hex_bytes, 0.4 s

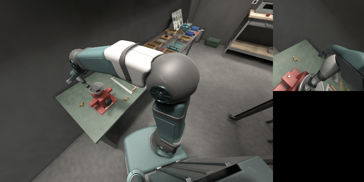R -326 418 374, 0 100 1, -84 -1 55, 96, tips 15 -12 123, 21 101 126, 4 107 125. Base. Camera 648, 0 79 61, 100 0 0

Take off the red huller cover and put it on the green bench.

66F5F69147F97DF8AA000800800800800800800800800800800800800
